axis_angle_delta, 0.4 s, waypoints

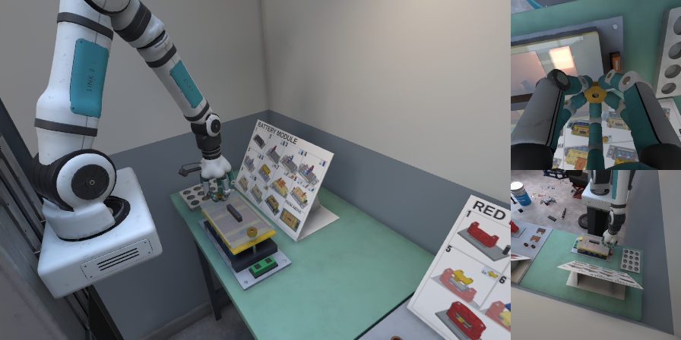R 393 176 124, 0 0 -100, 88 48 0, 23, tips 0 -20 146, 19 -7 147, 11 16 146, -12 15 146, -20 -6 146. Base. Camera 161 -600 656, 38 78 -49, 87 -48 -10

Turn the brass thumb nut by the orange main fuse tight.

position: 0.0 0.0 0.0; rotation: 0.01 0.00 -1.00 48.3; gripper: 0.9; thumb: 0.0 1.2 -0.6; index: -1.8 0.7 -1.0; middle: -0.9 -1.3 -0.9; ring: 1.1 -1.4 -1.0; little: 1.6 0.3 -0.8
base: 0.0 0.0 0.0
